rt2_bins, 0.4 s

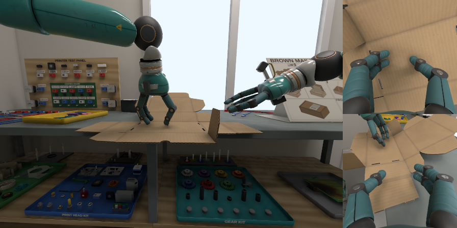R 601 -175 864, 28 84 -46, 96 -25 12, 60, tips 0 -39 146, 12 38 147, -12 38 147. L 591 62 822, 34 -4 -94, -30 -95 -7, 43, tips 0 30 145, 12 -30 146, -12 -31 147. Base. Head 2 8. Camera 178 3 897, 99 3 -14, 3 -100 0

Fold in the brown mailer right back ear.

0 201 115 118 112 120 116 133 128 128 128 128 128 128 128 128 128 128 128 128 128 128 128 142 128 128 128 128 128 128 128 128 128 128 128 128 128 128
